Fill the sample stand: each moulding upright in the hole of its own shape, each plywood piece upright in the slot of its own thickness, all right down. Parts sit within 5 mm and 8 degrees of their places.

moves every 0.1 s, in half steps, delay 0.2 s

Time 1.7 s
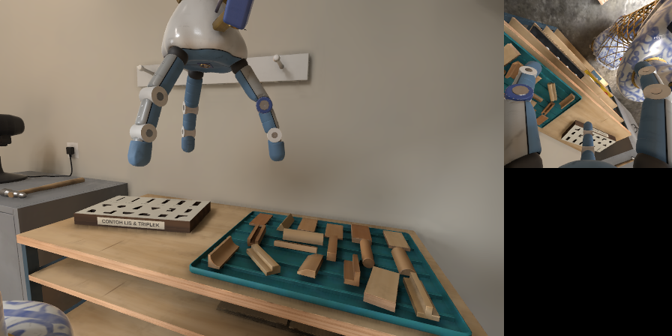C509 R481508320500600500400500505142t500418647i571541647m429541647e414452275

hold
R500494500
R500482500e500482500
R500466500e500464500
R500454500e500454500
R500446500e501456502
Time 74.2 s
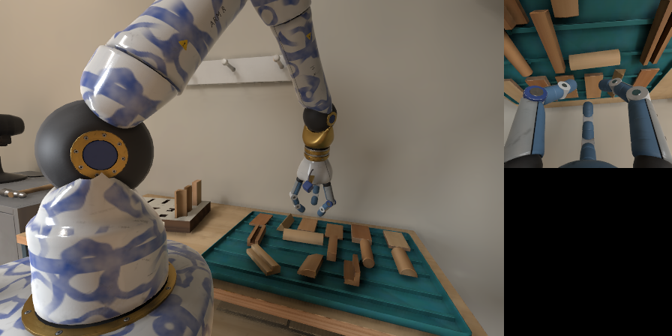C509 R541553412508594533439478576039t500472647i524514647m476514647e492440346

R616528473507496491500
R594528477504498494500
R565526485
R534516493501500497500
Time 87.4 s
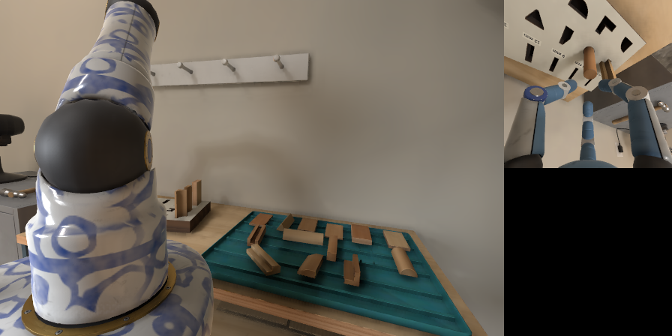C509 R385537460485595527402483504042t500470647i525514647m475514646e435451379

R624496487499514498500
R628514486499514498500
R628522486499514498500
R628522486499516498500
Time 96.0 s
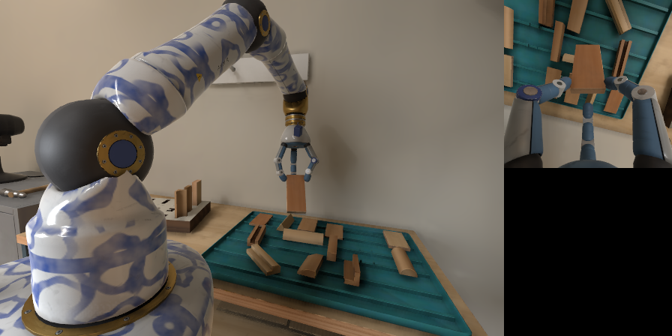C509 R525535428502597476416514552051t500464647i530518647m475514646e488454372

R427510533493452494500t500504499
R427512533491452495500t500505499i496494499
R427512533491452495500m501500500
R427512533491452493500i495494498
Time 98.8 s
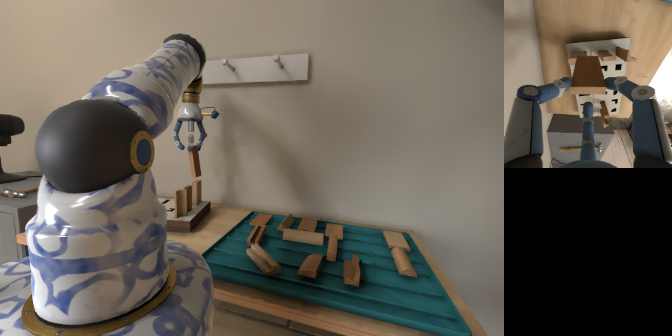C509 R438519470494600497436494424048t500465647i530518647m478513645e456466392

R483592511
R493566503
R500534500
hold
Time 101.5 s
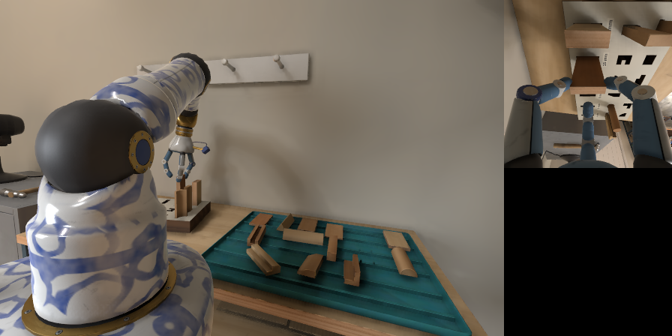C509 R428546475484599501441491420048t500465647i531518647m478513645e458473396

R502512499
R500510500
R500510500
R500510500
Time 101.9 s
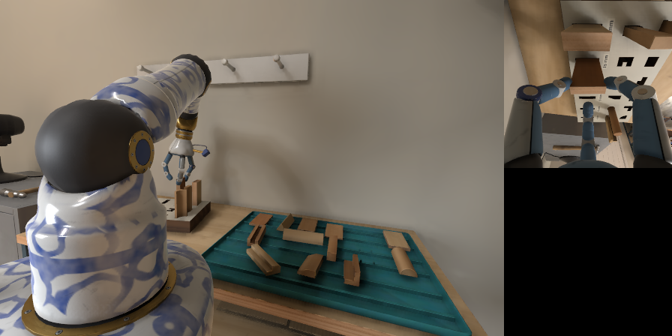C509 R428549475484599501441491420048t500465647i531517647m478513645e459474396

R500508500
hold
R500498500
hold
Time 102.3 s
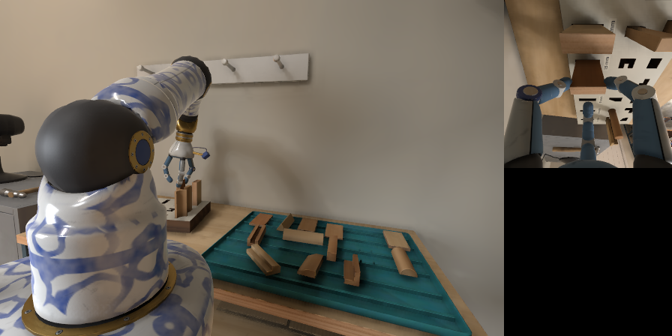C509 R428550475484599501441491420048t500465646i531517646m478513645e459474396

R500500500
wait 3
Rt500505499i496494499
Rt500501500i499499500
Rt500499500i501500500m499500500
Rt500498500i501500500m498501500
Rt500498500i502501500
Rt500498500i502501500m497502500
Rt500497500i503502500m497502500
Ri502501500m496502501
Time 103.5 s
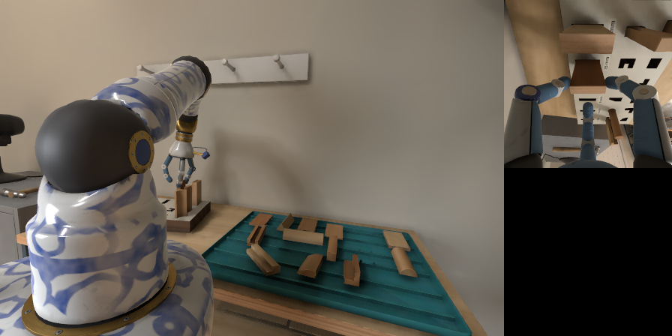C509 R428550475484599501441491420053t500462647i533519647m476514645e459474396

Rt500499500i501500500m493504501
Rm493504502
R500492500501502502500t500501500m494503501
R500468500500504500500m496502501
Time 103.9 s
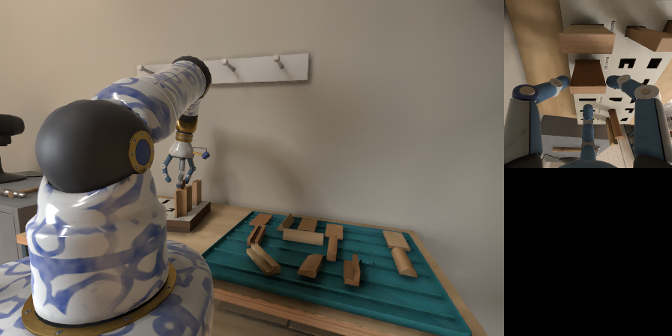C509 R428551475484599501441491420060t500460647i535520647m471517645e459474396

R501438497497512499500t500498500i502502500m495503500
R501408497496532500500t500497500m496502500
R511398496495552498500
R539420491492564497500
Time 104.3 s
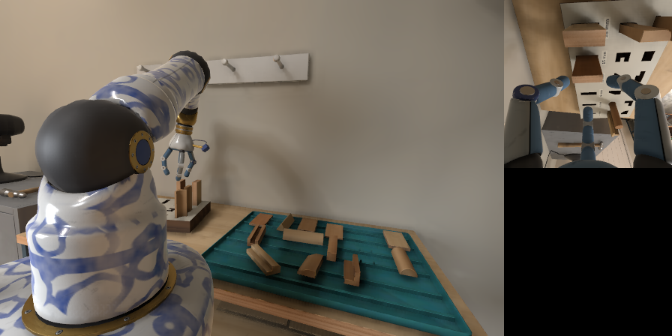C509 R428541475484599502435491425065t500460647i535520647m465520646e458472395

R568452486493568499500
R584484484493568499500
R588502482493568499500
R582510484493568499500
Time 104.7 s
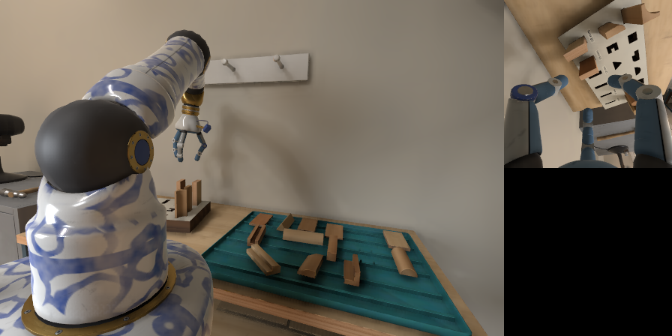C509 R441527472487599505406489469068t500458647i536521647m463521646e461461389

R580512485494568500500
R578510484496568500500
R576508485496568500500
R572508486496568501500
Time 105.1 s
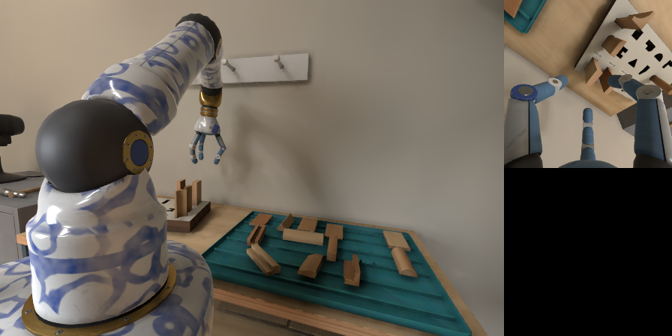C509 R456529469489599506402489513068t500458647i536521647m463521646e466458385

R570510487498568501500
R569508485498568501500
R569508485498568501500
R570508487499568503500
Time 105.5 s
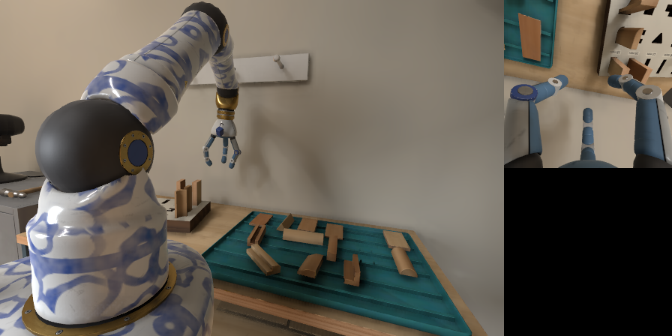C509 R471531466493599509420489560068t500458647i536521647m463521646e469454381

R570508487499568503500
R569508485499568503500
R568508486501568502500
R568508488501568504500
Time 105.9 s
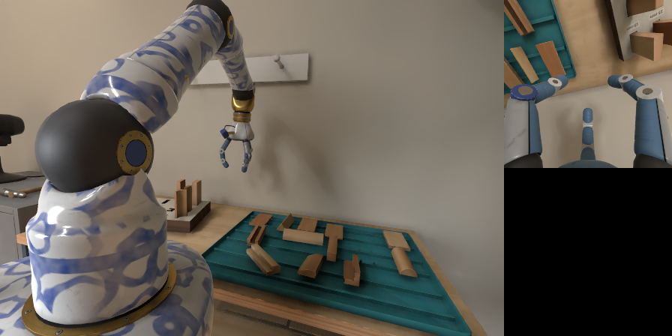C509 R488533463496599511466488593068t500458647i536521647m463521646e473452379

R570508487502570506500
R574510486502570506500
R573510484501568504500
R574510486504568505500
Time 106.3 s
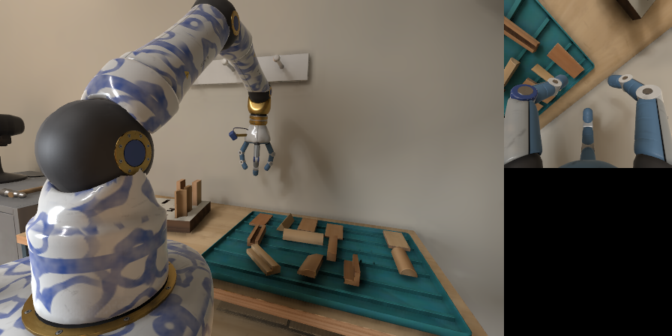C509 R502535461499599514510487599068t500458647i536521647m463521646e475452378

R578510486504568505500
R582510484504568505500
R584510484505566507500
R590510481507566506500
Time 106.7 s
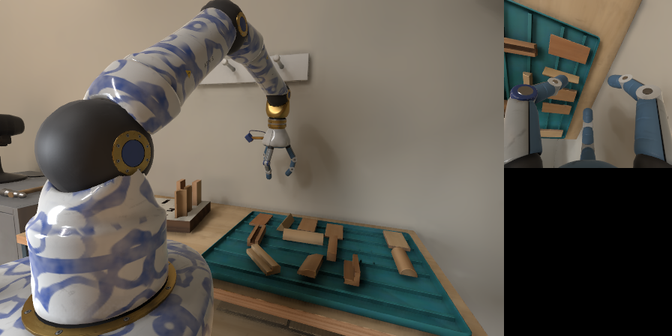C509 R518537457502599516557486581068t500458647i536521647m463521646e479454378

R596514481507568506500
R598530480507568508500
R587554485507560508500
R554584489506542504500
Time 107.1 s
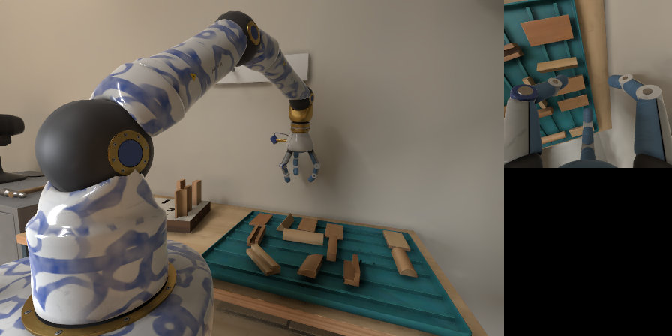C509 R538540454506598518590487542069t500458647i536521647m463521646e485459379

R518600497503524501500
R502586499502510499500
R497558499
R499528498
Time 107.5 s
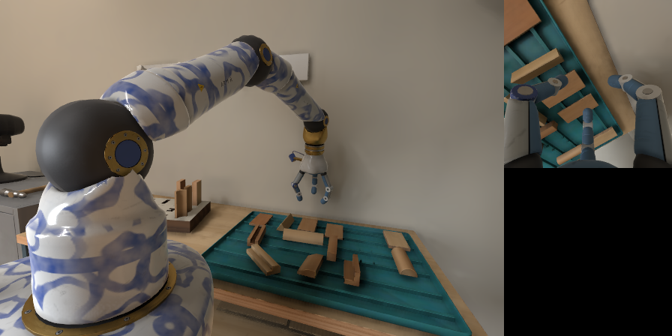C509 R547558452507598519598490516069t500458647i536521647m463521646e492468382

R498508501500500500500
hold
hold
R500512500
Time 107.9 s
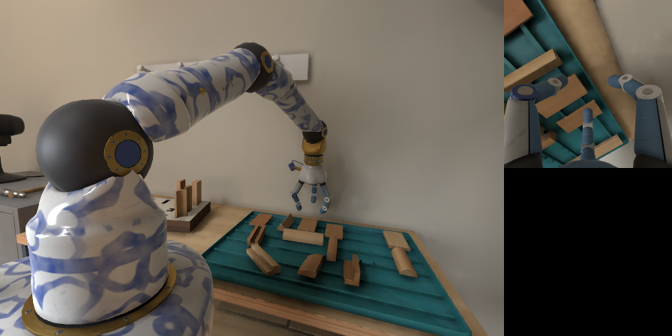C509 R547563452507598519598490515069t500458647i536521647m463521646e492471383

R500526500498500501500
R500536500
R500538500
R500534500
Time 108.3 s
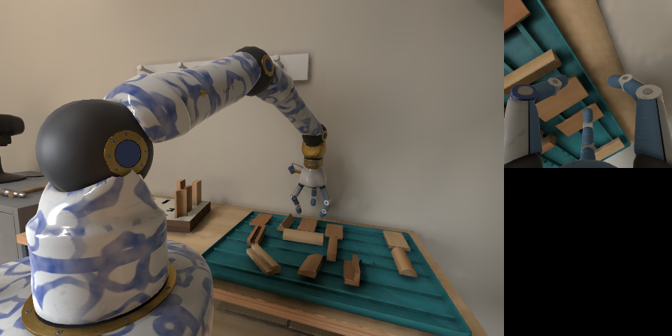C509 R547567452507598519598490515069t500458647i536521647m463521646e493473384

R500524500
R500512500
R500504500
hold
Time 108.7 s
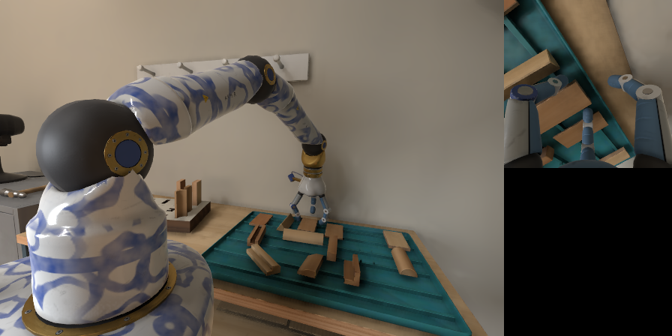C509 R547573452507598518598490515069t500458647i536521647m463521646e494476385

Rt500503500i498498500m502499500
Rt500505500i496497500m504498500
Rt500505500
Rt500505500i495497500m504498500
Rt500505500i496498500m504498500
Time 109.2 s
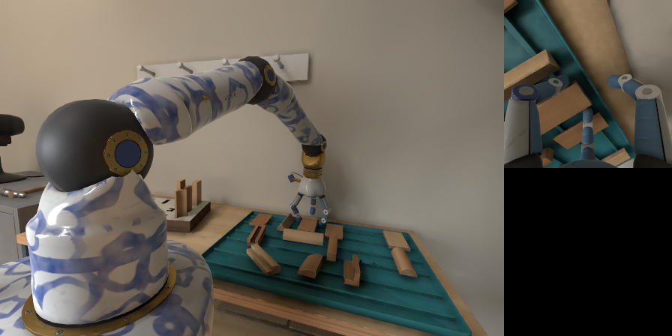C509 R547573452507598518598490515065t500460647i535520647m464520646e494477385

Rt500502500i498499500m502499500
Rt500503499i496498499m504497499
Rm504497499
Rt500504499i495497499m505496499
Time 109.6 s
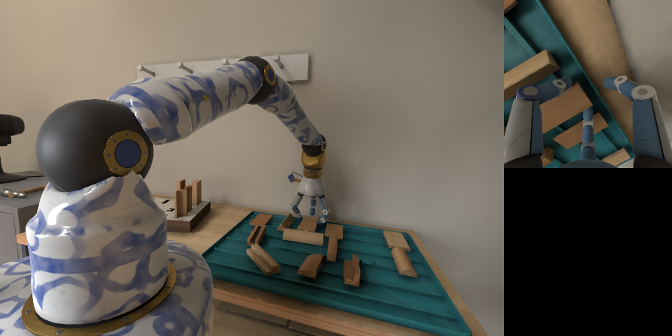C509 R547573452507598518598490515056t500464647i531518647m468519647e494477385

Rt500504499
hold
hold
R500488500
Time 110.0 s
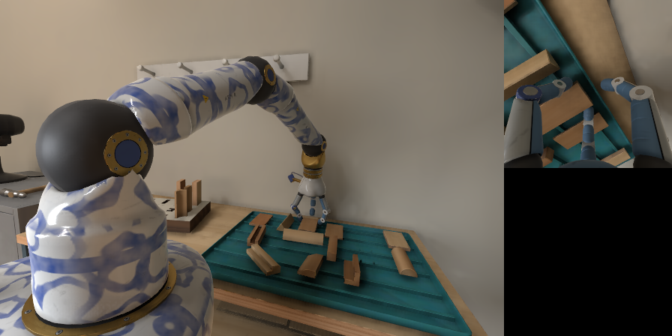C509 R547573452507598518598490515052t500465646i526515646m469519646e494477385

R499472498
R499458496494500502500
R498450494489500504500
R495450487485502506500
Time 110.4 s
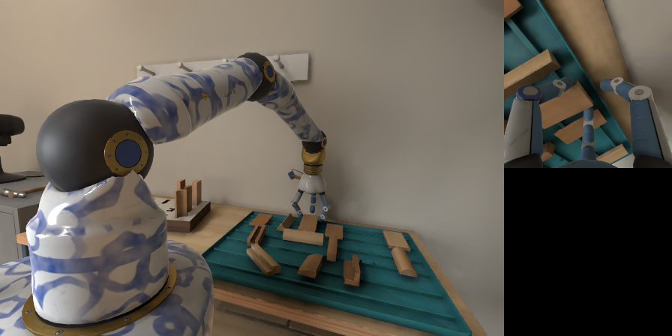C509 R547570452507598518598490515051t500465646i526515646m469519646e494475385

R491452478481502507500m503495499
R489456472481500507500
R490460470483500507500
R491456473487500505500
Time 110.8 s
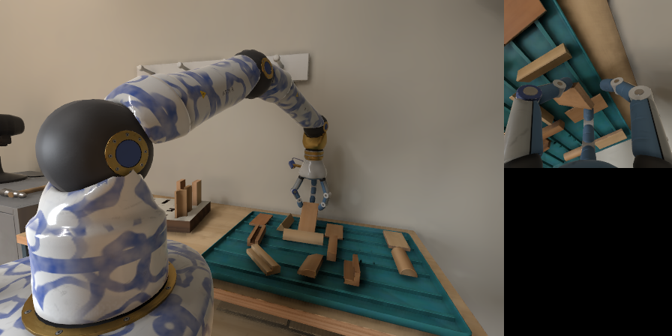C509 R545559448503600507599496515051t500465646i526515646m469519646e493474385

R493452483493500503500
R497456493496500501500
R499466496
R499482498
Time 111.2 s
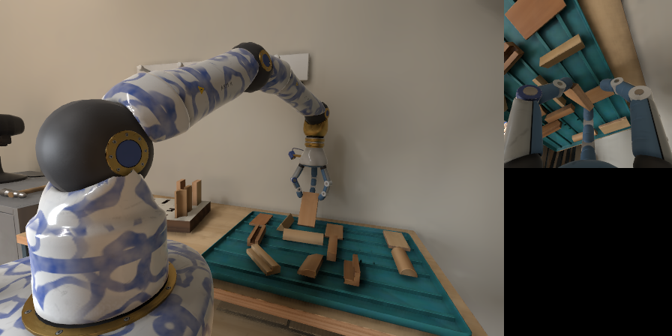C509 R544550443500600500599500516051t500465646i526515646m469519646e492471383

hold
hold
hold
R488486503t500507499i497498499m506492498
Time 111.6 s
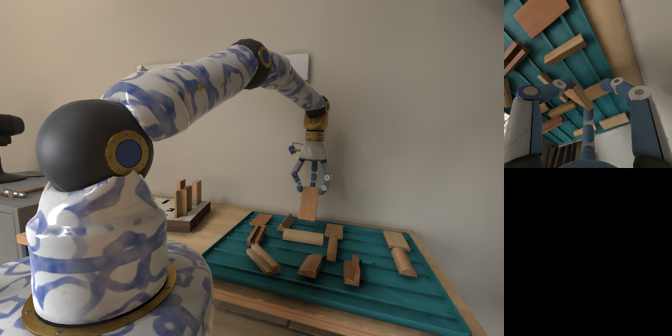C509 R544547443500600499599500516051t500465646i526515646m469519646e491469383

R473472507500498500500m507492498
R441462515500488504500t500508498i496498498m508491497
R414460522501476508500
R396458526503466514500
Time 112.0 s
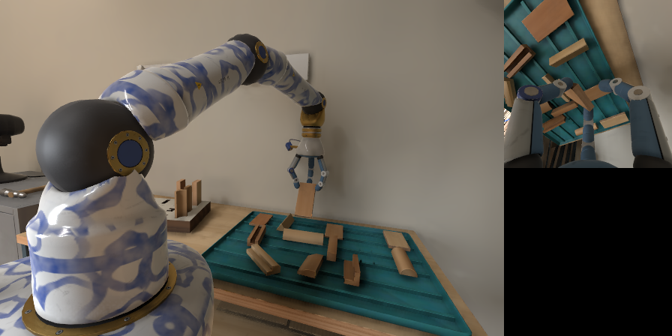C509 R537542445499600499598501519048t500466647i523513645m469519646e488466382

R388460527504460516500
R385466531506454519500
R383468530508450520500
R384468529513446521500
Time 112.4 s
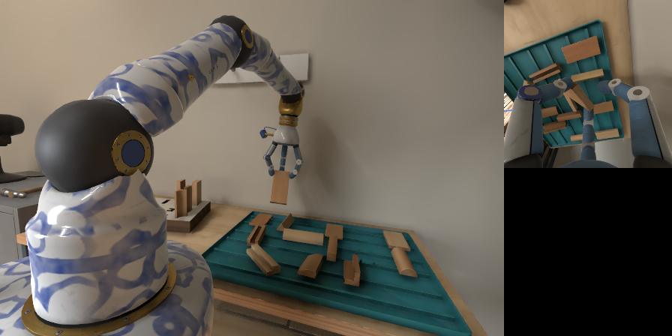C509 R517535450490600501590509542047t500466646i522513644m470519646e482460381

R384468529515444522500
R384470529518442523500
R385470531520442524500
R384468529522442523500
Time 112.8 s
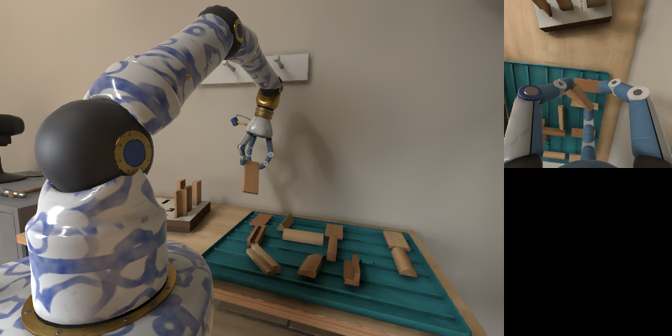C509 R492528456475597503565515575047t500466646i522513644m470519646e477456380

R384470529526444522500
R383470532528446521500
R385470531530448520500
R385470531530450520500m507490497
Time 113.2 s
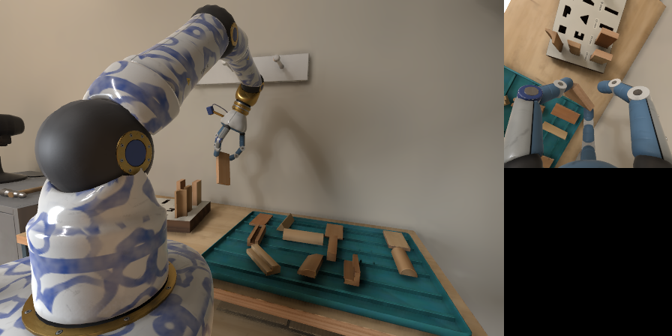C509 R467522463459591505526507596047t500466646i522513644m470519646e474455381

R384472529532454520500
R383484530531460518500
R383500530527466515500
R391530529524472512500
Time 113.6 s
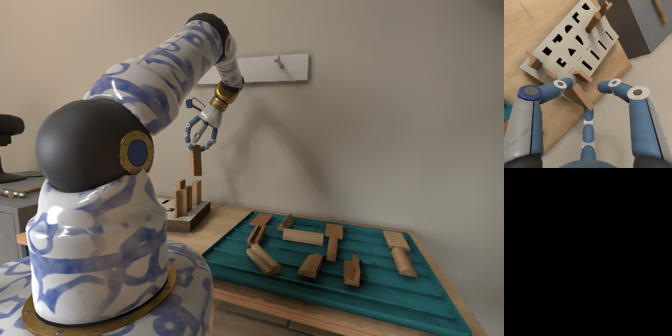C509 R441515469444583506490486599047t500466646i522513644m470519646e470458384

R405560525519478510500
R430586519511488506500
R456600513
R481588506
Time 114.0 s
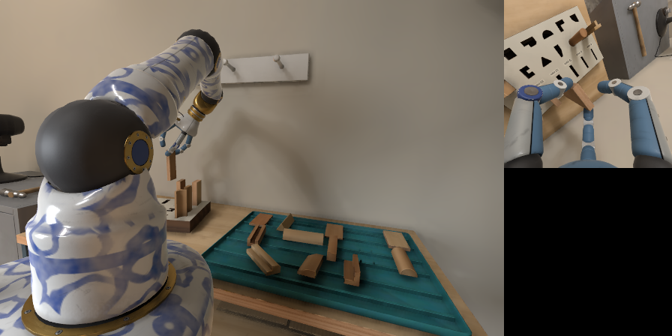C509 R419524475437577507473470591047t500466646i522513644m469519646e465463389

R494564502
R500532500
hold
hold
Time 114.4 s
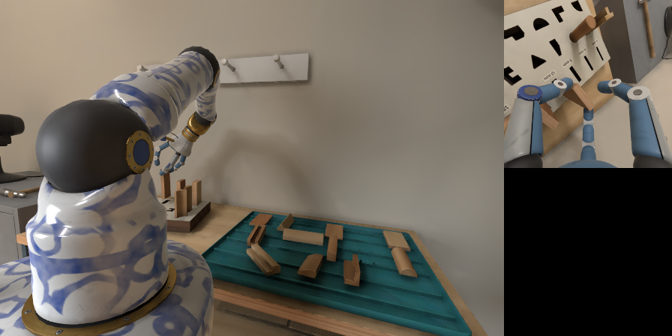C509 R415540477436577507473469591047t500466646i522513644m469519646e464471394

hold
R502500499
R502502499501500502500
R501506497501500504500
R501508497
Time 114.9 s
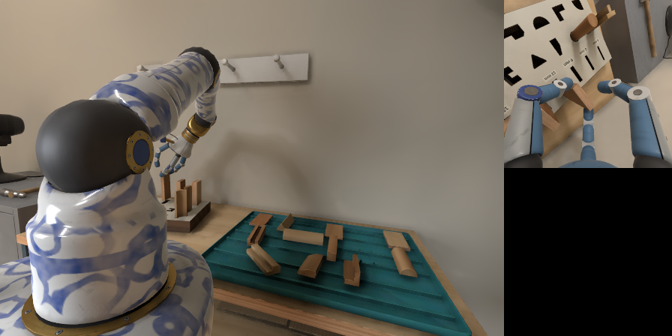C509 R415540476436577508473469591047t500466646i522513644m469519646e464470394

R502508499
R500508500
R500508500
R500506500
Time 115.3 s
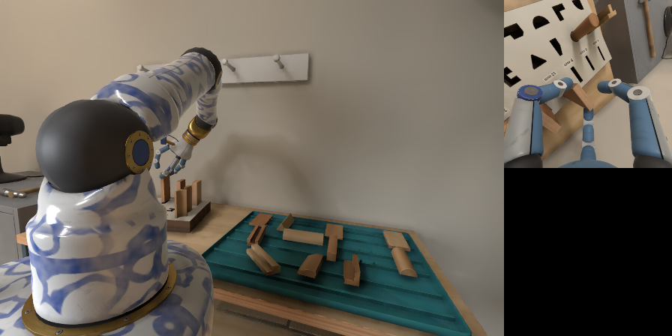C509 R415542476435576508473468591047t500466646i522513644m469519646e465471394

R502506499
R502508499
R500510500
R500510500
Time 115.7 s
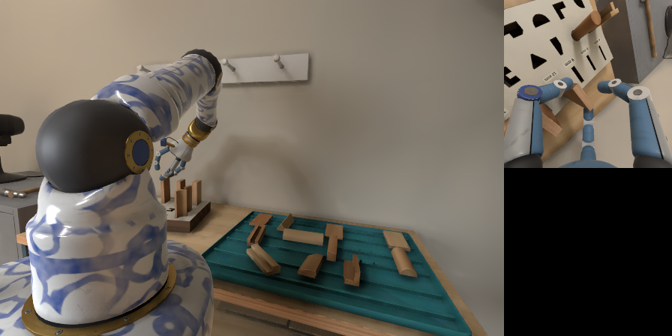C509 R415544476435576508473468591047t500466646i522513644m469519646e465472394

R500510500
R500510500
R500510500
R500510500
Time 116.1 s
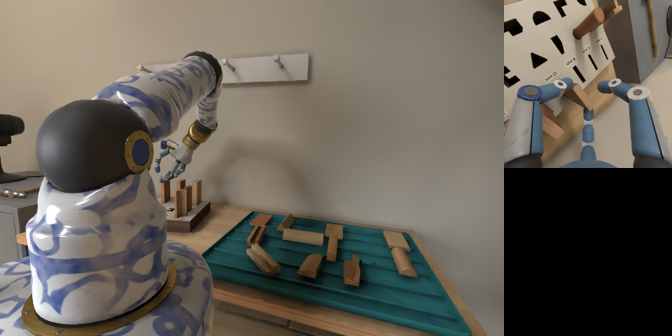C509 R415546476435576508473468591047t500466646i522513644m469519646e465473395

R502510499
R500510500m506490497
R500510500
hold
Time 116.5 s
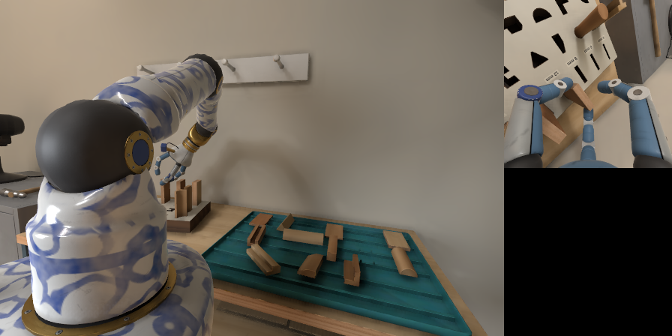C509 R415548476435576508473468591047t500466646i522513644m469519646e465474395

hold
R500500500
hold
hold
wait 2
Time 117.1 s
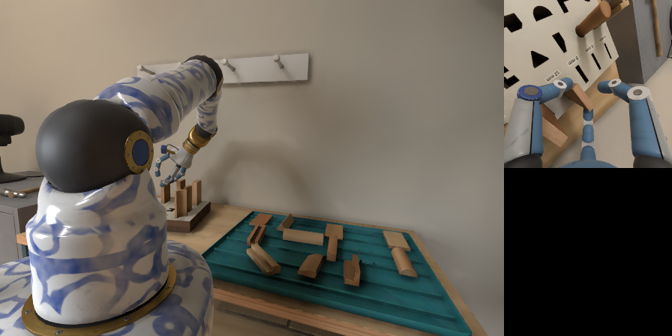C509 R415549476435576508473468591048t500465646i522513644m469518646e465474395

hold
Rt500504499m504494499
Rt500501500m501499500
Rt500499500i501500500m499500500
Rt500499500i502501500m498501500
Rt500498500i503502500
Rt500497500i503502500m498501500
Rt500496500i503502500m497501500
Rt500497500i504502501
Rt500499500i507504502m499500500
Ri507504502m501499500
R500490500i506504502m501499500
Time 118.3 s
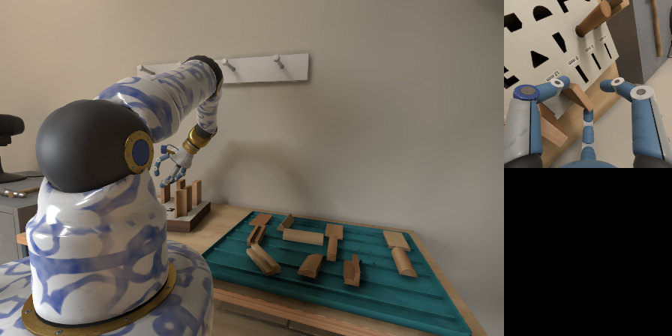C509 R415549476435576508473468591057t500460647i526515644m465521646e465474395

R499464498i504502501
R499434498496504500500t500505500i497498501m503498500
R501402497488512498500m504498500
R516396487483520494500t500505500m504498500
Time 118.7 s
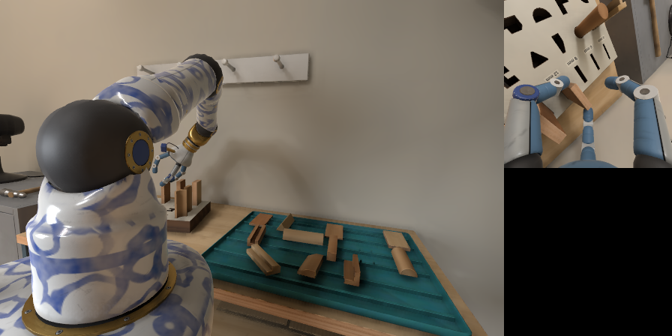C509 R415546476435576508473468591062t500460647i533519646m466520646e465473395

R551424465478526494500t500505500i496498500m504498500
R584464445476530494500t500504500m504497500
R602494438474532493500t500501500i499499500m500499500
R607510434471534492500t500504499i494497498m505497499
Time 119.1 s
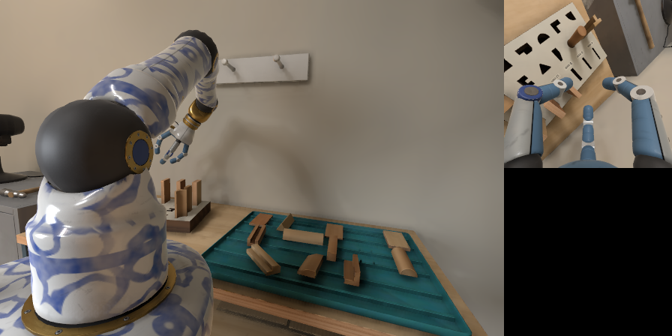C509 R419528473439579508486479597052t500466647i529517647m470518646e464462388

R609518433469538493500t500501500i499500500m500500501
R611518432470542490500t500504499i495497499m504498499
R610518430470544488500t500499501i502501501m500500501
R608518431468546489500t500499500
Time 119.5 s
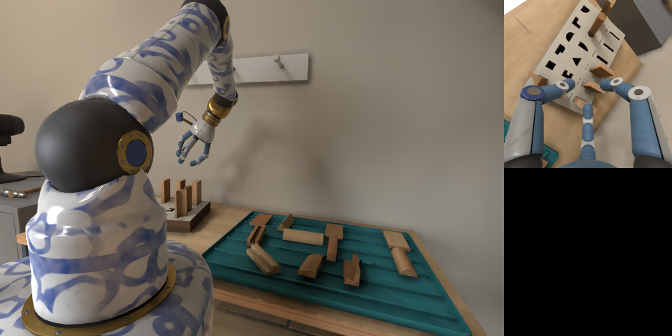C509 R442528459445583507511498599043t500470646i525514646m473515646e471451378

R608520431468548489500
R609520433470550488500
R611518432471552488500
R610518430473554487500
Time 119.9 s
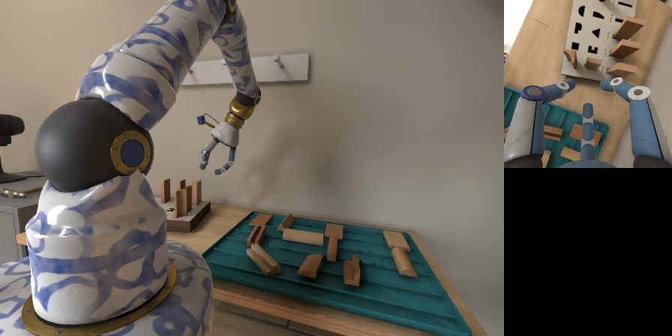C509 R465532445453588506544517588045t500469646i526515647m473515647e474444369

R608518431473554487500
R606516432475556486500
R609516433477556486500
R609518433478556487500
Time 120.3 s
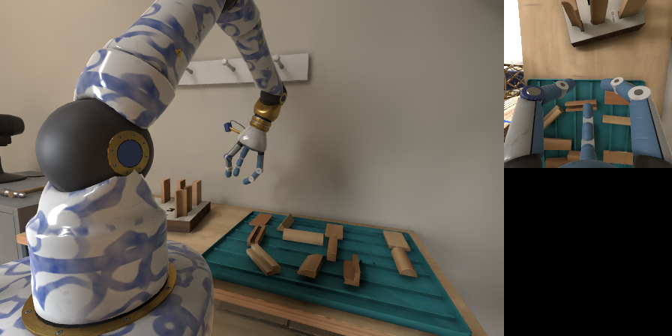C509 R488536430463593505576527559045t500469646i526515647m473515647e476441363

R609518433480556487500
R607518434481556486500
R606518432483556485500
R607518434486554486500
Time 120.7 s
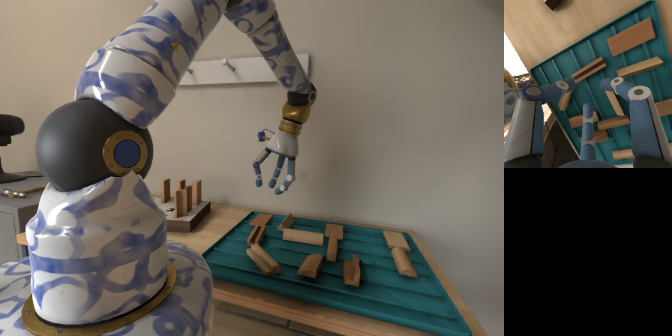C509 R512540415473596503595526518045t500469646i526515647m473515647e480441361

R607516434488554487500
R609516433490552487500
R608518431490548487500
R607518434492546486500
